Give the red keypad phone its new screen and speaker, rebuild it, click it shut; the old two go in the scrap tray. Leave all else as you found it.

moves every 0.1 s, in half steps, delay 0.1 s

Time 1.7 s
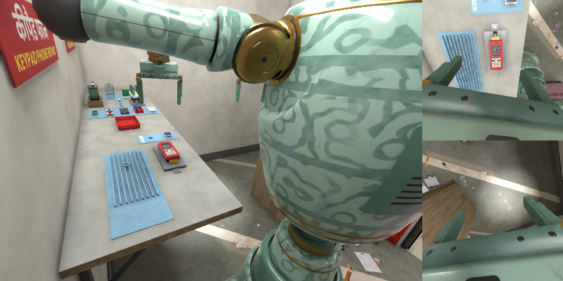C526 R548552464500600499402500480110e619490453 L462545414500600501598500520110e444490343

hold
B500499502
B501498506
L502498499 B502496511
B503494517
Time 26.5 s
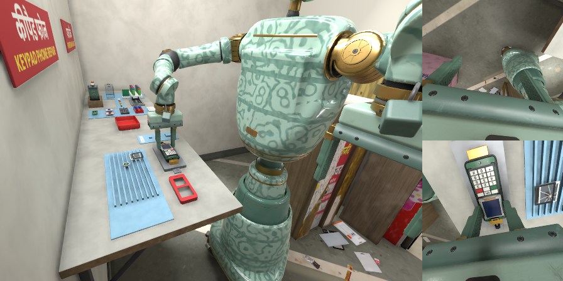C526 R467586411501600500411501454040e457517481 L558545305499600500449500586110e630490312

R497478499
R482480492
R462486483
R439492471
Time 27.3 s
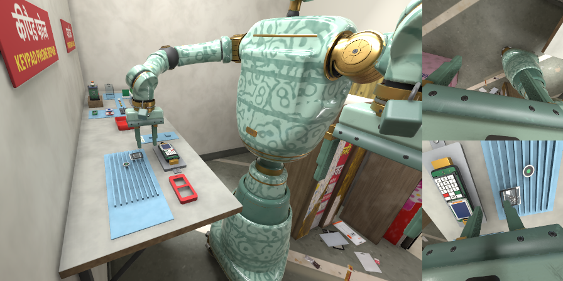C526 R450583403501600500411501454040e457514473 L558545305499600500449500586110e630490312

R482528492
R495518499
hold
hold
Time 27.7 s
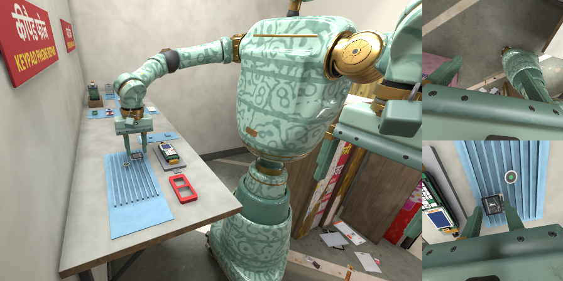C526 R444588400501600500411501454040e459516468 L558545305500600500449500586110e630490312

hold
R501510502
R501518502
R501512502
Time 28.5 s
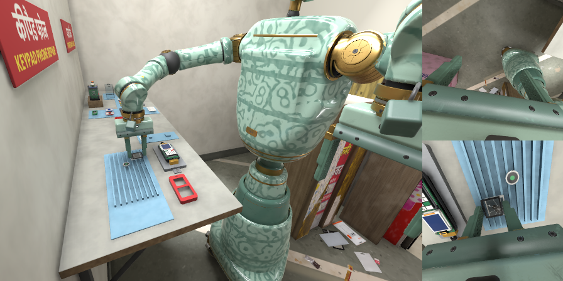C526 R444591400500600500411500454037e459518469 L558545305499600500449500586110e630490312

hold
R501502502500500500497
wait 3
R505482501
R513462506
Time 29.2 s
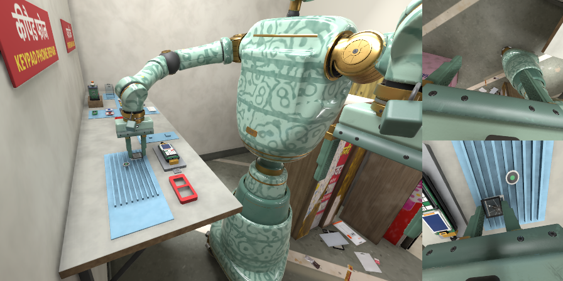C526 R444591400500600500411500454033e459518469 L558545305499600500449500586110e630490312

R538454517
R565460532e490488543
R580476539
R586496540
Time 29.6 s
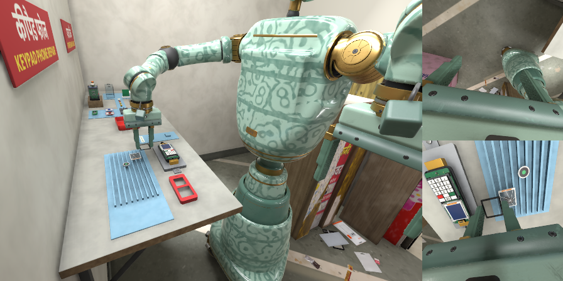C526 R452582404500600500411500454033e457514475 L558545305499600500449500586110e630490312

R566510531
R542516520
R521512509
hold
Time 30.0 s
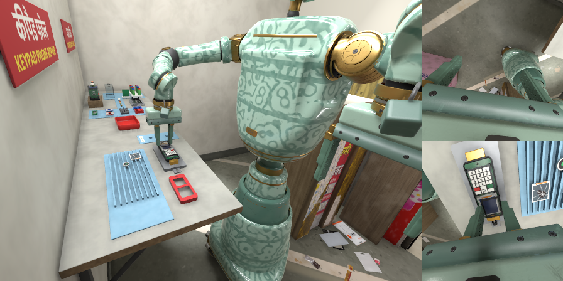C526 R466583411500600500411500454033e457515481 L558545305499600500449500586110e630490312

hold
hold
R501504502
R499510503
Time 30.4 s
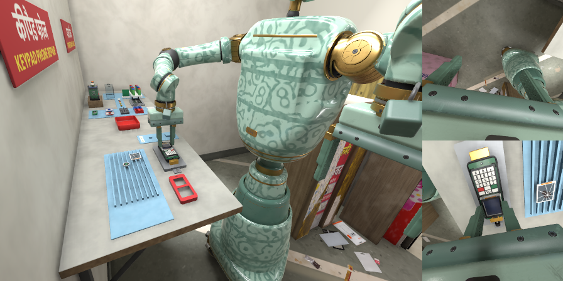C526 R467584411500600500411500454033e457516481 L558545305499600500449500586110e630490312

R499508503
R500504500
R500502500
R500502500
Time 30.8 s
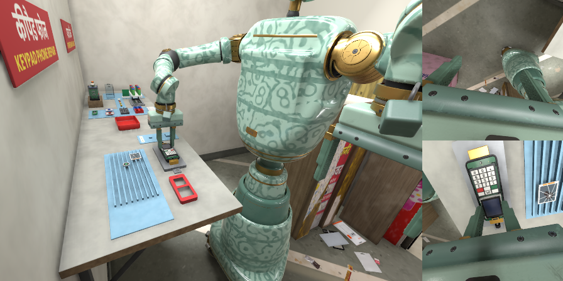C526 R467586411500600500411500454033e457517481 L558545305499600500449500586110e630490312

hold
hold
R501500502502500499507
hold
R500502500500500500500
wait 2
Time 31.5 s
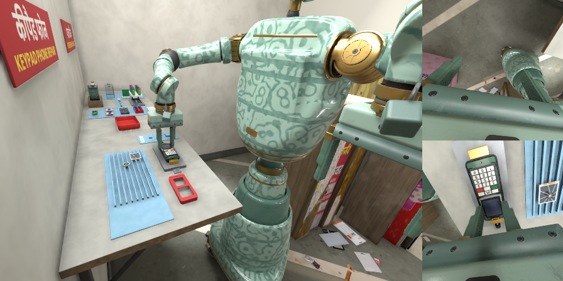C526 R467586411501600500411501454033e457517481 L558545305499600500449500586110e630490312

hold
hold
hold
R503492501
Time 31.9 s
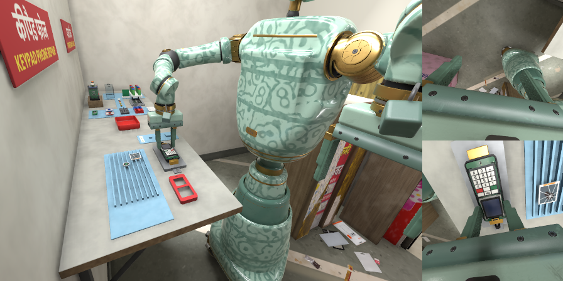C526 R467586411501600500411501454040e457517481 L558545305500600500449500586110e630490312

R501484502
R488480495
R470482485
R448488475
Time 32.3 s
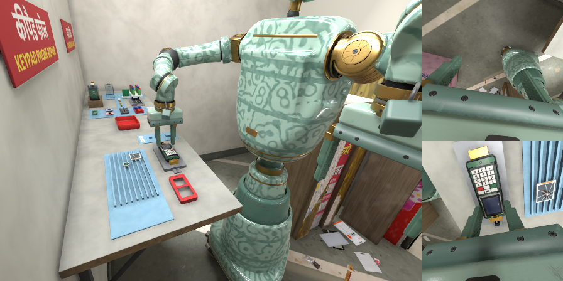C526 R466583411500600500411501454040e457515481 L558545305499600500449500586110e630490312

R427494466
R420504461
R421518463
R440530472
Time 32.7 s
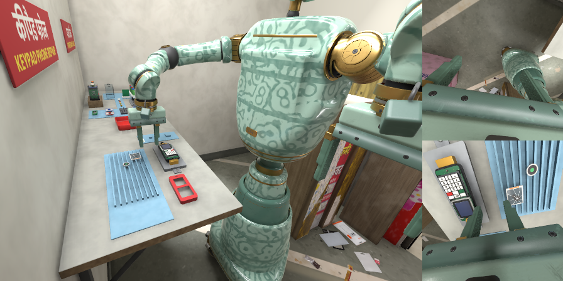C526 R451582404501600501411501454040e457513474 L558545305499600500449500586110e630490312

R469534486
R488528495
hold
hold
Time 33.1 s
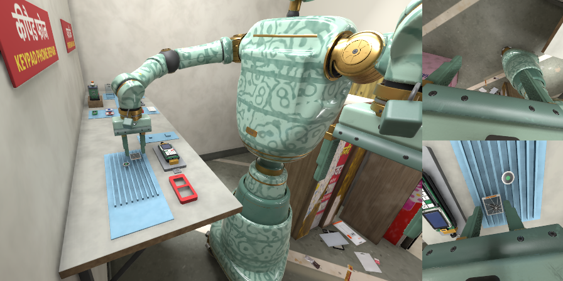C526 R443589400501600501411501454040e459516467 L558545305500600500449500586110e630490312

hold
R501508502
R501516502
R500512500
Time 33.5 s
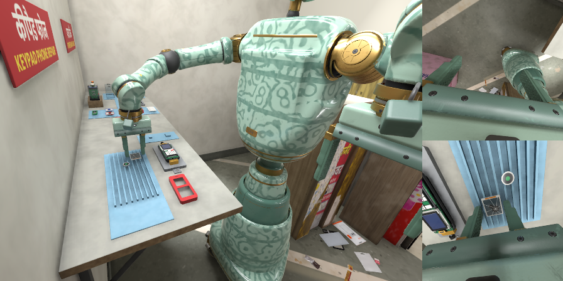C526 R443590400501600500411501454040e459517467 L558545305499600500449500586110e630490312

hold
R500500500500500500503
hold
R500500500500500500497
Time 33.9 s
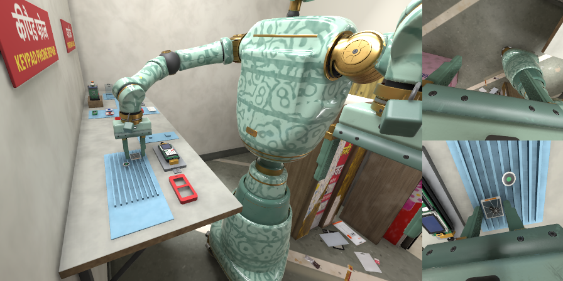C526 R443591400501600501411501454041e459518467 L558545305499600500449500586110e630490312

hold
R500500500500500500497
hold
R500500500500500500497
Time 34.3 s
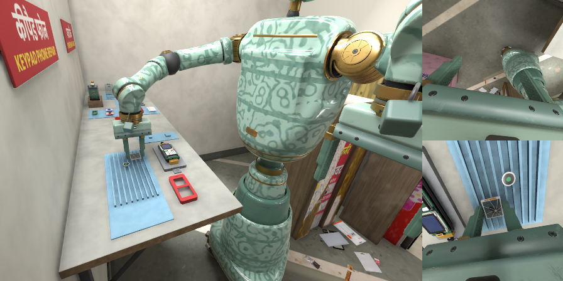C526 R443591400501600500411501454035e459518467 L558545305499600500449500586110e630490312

hold
R501500502500500500497
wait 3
R500492500
R501480502
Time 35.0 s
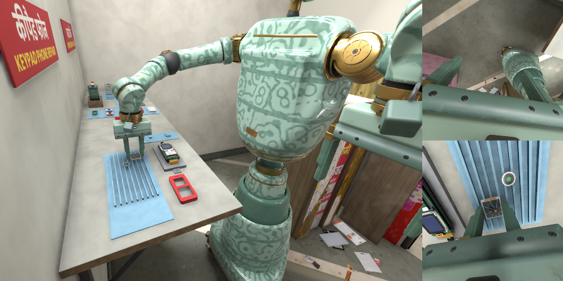C526 R443591400501600500411501454033e459518467 L558545305499600500449500586110e630490312

R497462506
R492450518
R481448543500498500500
R470456568e487476570
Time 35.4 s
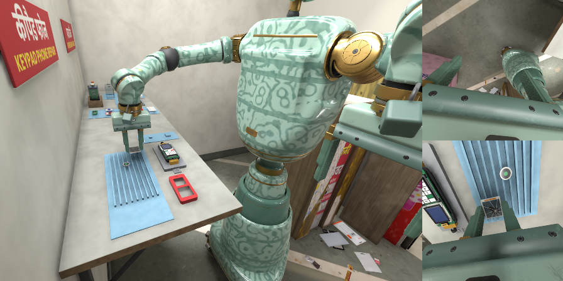C526 R442584401500600500411501454033e458513470 L558545305499600500449500586110e630490312

R461474588e491488579
R456490595500498500500
R455496598
R453498599502498499500
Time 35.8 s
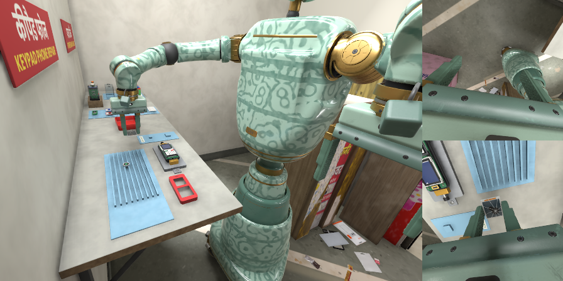C526 R433578419500600500412500452033e455510487 L558545305499600500449500586110e630490312

R453500599
R455500598500498500500
R456500600
R456500600
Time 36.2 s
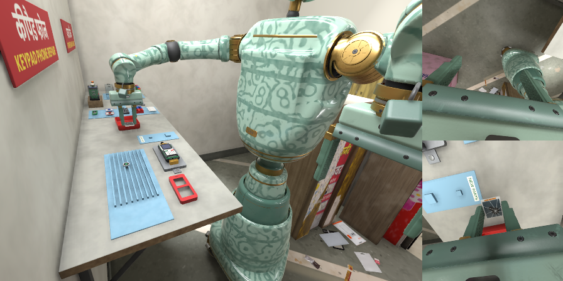C526 R423578441500600500413500451033e457508503 L558545305499600500449500586110e630490312

R455500598502498499500
R455502598
R457510592500498500500
R462520585
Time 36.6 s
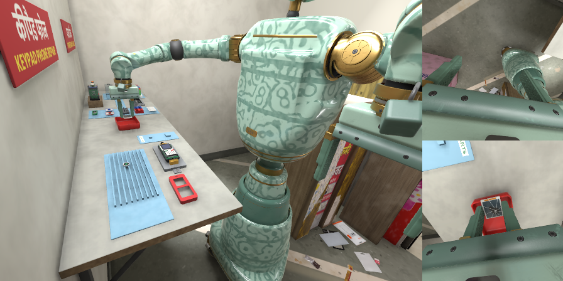C526 R413578463501600500413501450033e461506514 L558545305499600500449500586110e630490312

R475528556
R487530529
R496520509
hold
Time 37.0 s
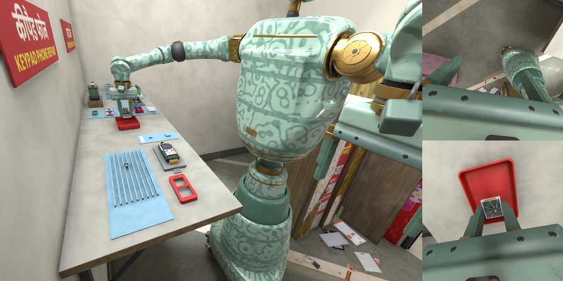C526 R407584476501600500414501449033e462508517 L558545305499600500449500586110e630490312

hold
hold
R500500500
R500502500500500500490
R500518500
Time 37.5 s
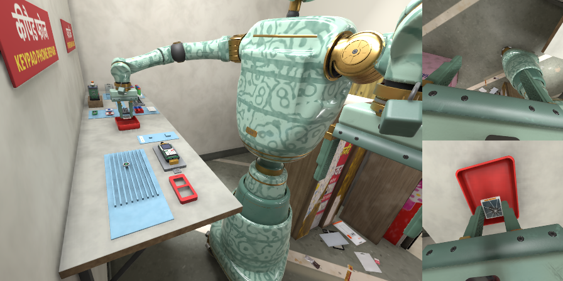C526 R406585477501600500414501449033e462509517 L558545305499600500449500586110e630490312

R499534498
R497536499
R498528501501500502510
R500514500501500502506
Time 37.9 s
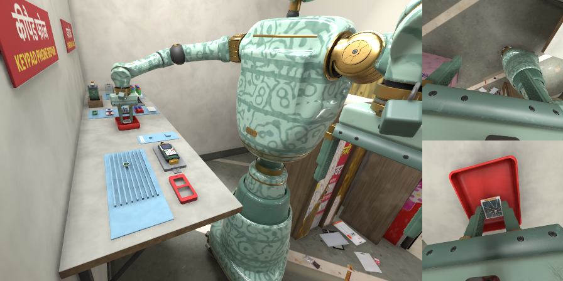C526 R406591476501600500414501449032e462512515 L558545305499600500449500586110e630490312

hold
hold
hold
hold
R500468500
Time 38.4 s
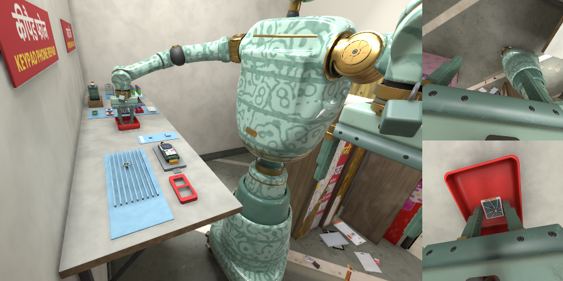C526 R406593476500600501414501449038e462513514 L558545305499600500449500586110e630490312

R503440498
R515434486
R529442470499500498509
R547460450
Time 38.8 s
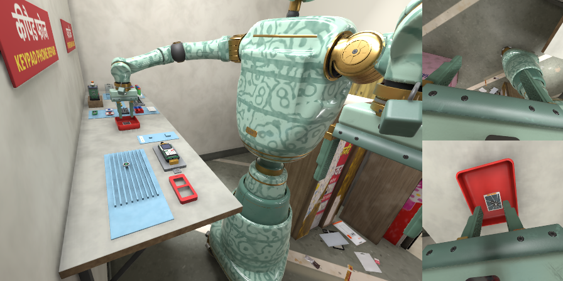C526 R407582475500600501414500449038e462508517 L558545305499600500449500586110e630490312

R560478435500502500500
R566490427
R569498423
R568500426499502498500
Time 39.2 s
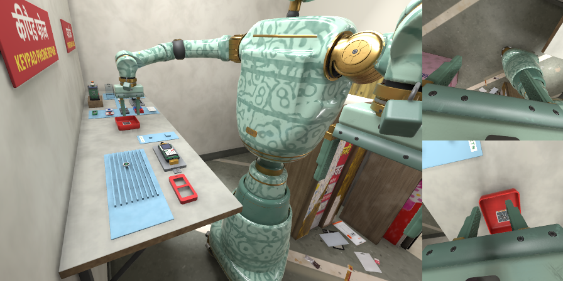C526 R420576461500600501413500450047e462506517 L558545305500600500449500586110e630490312

R568500426
R568500426500502500500
R568500426500502500500
R569500423
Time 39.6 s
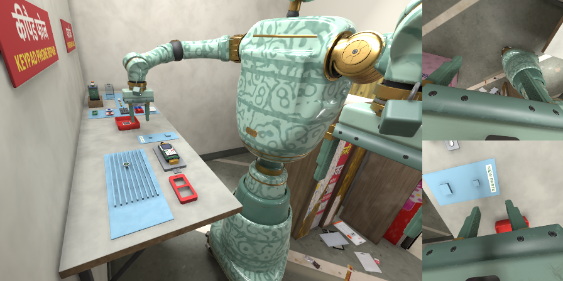C526 R435577445500600501413500451047e459507511 L558545305500600500449500586110e630490312

R568500426
R568498426499502498500
R568498426
R568500426500502500500
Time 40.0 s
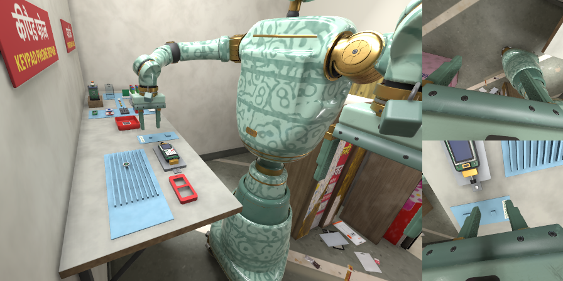C526 R450576428500600500412500452047e457509498 L558545305500600500449500586110e630490312

R568504426
R564514431
R555522440
R537528460
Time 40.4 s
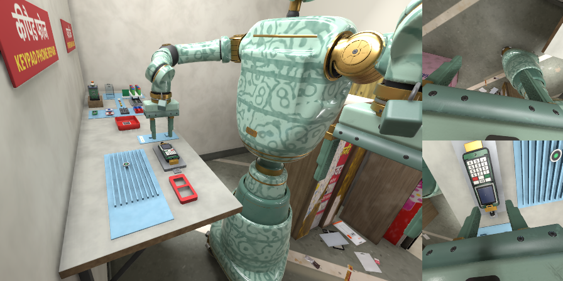C526 R465578411500600501412501453047e456512482 L558545305500600500449500586110e630490312

R517530481
R506518494
R502504499498502501500
hold
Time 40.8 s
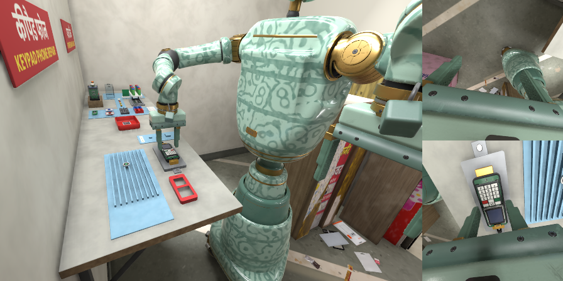C526 R470584406500600501412501453047e457516475 L558545305500600500449500586110e630490312

hold
R499512503
R499524503
R498516501
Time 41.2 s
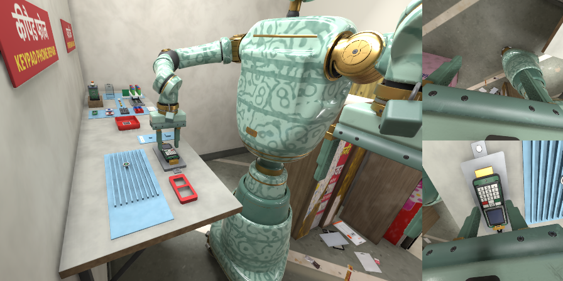C526 R470585406500600500411500454047e457517475 L558545305499600500449500586110e630490312

hold
hold
R501500502500500500497
hold
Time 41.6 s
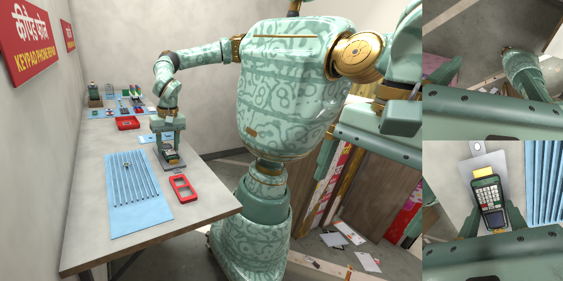C526 R470587406500600500411500454047e458518475 L558545305499600500449500586110e630490312

R500500500500500500497
hold
R500498500500500500497
hold
hold
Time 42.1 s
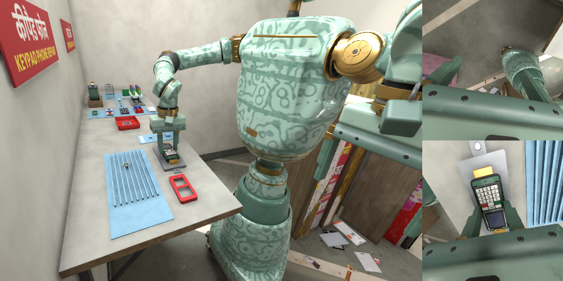C526 R470587406500600501411500454040e458518475 L558545305499600500449500586110e630490312

hold
R500484500
R498470497
R492470479
R484478456
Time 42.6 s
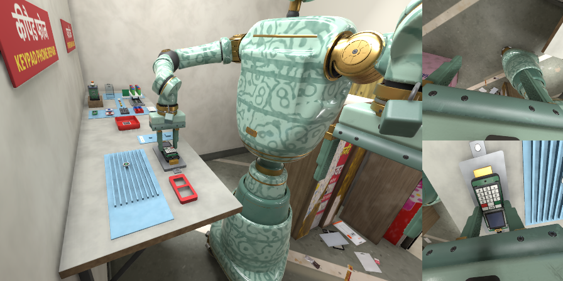C526 R469584405500600500411500454040e457516475 L558545305499600500449500586110e630490312

R474486432
R468494417
R466500413
R466504413
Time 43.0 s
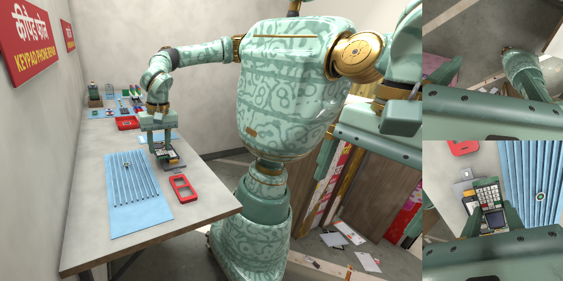C526 R464581391501600501411501454040e460514462 L558545305500600500449500586110e630490312

R469518423
R474532436
R484538461
R494534485
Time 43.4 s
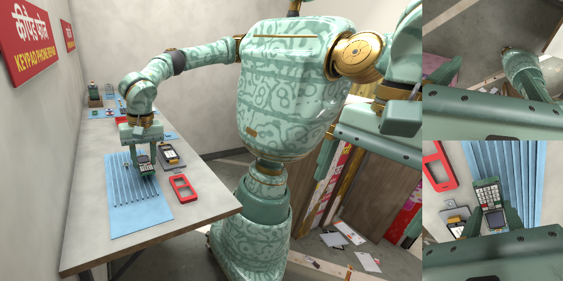C526 R457585374501600501411501454040e469515444 L558545305500600500449500586110e630490312

R498520497
hold
hold
hold
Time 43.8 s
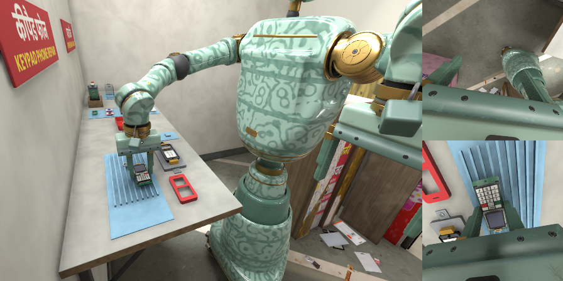C526 R457590372500600501411501454040e472518441 L558545305499600500449500586110e630490312

R499504503500500500490
R499510503
R501510502
R503506501500500500510
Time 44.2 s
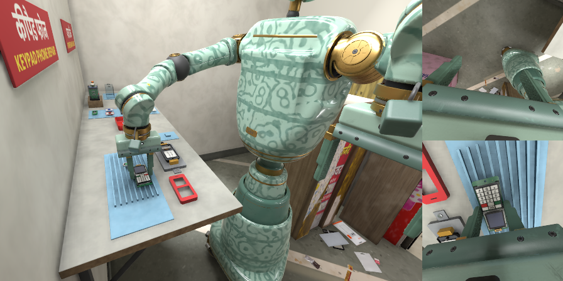C526 R456591373500600501411501454040e472519441 L558545305499600500449500586110e630490312

R501502502500500500508
hold
hold
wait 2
R500486500
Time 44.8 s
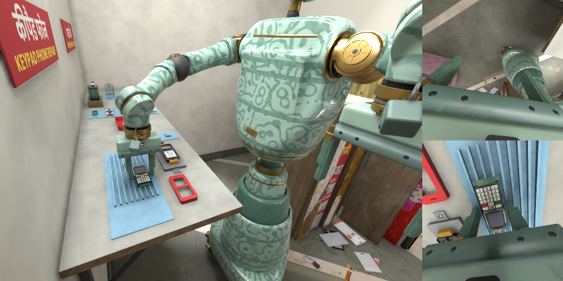C526 R457591373501600501411501454048e472519441 L558545305499600500449500586110e630490312

R502470503
R506458518
R509458536500500500490e467484547
R516466563
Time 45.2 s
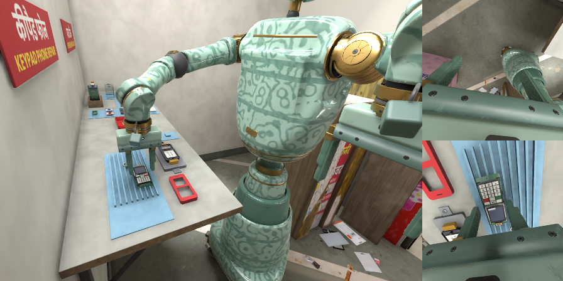C526 R457586374500600501411500454048e469516443 L558545305499600500449500586110e630490312

R523480586
R525490599
R526498601
R526506601
